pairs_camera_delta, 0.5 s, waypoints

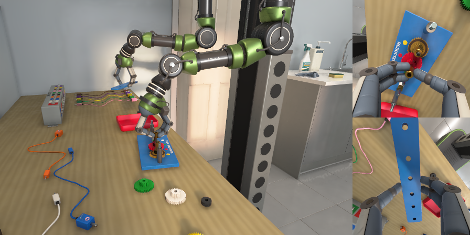R -269 -179 1175, 0 94 33, 96 10 -26, 33, tips 0 -26 145, 12 25 146, -12 25 146. L -69 66 745, 5 93 37, -86 23 -46, 5, tips 0 12 129, 12 -11 130, -12 -10 130. Base. Camera 374, 2 -94 -33

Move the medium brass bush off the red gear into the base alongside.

R: position x=+0 y=+0 z=+0 grip=-14 thumb thumb_x=+0 thumb_y=+20 thumb_z=-7 index index_x=+0 index_y=-17 index_z=-5 middle middle_x=+0 middle_y=-16 middle_z=-5 | L: position x=-7 y=-33 z=+22 rotation rx=-0.2 ry=+4.9 rz=+1.7 grip=-5 thumb thumb_x=+0 thumb_y=-2 thumb_z=-2 index index_x=+0 index_y=+2 index_z=-1 middle middle_x=+0 middle_y=+1 middle_z=-1 | base forward=+0 left=+0 turn_left=+0.0
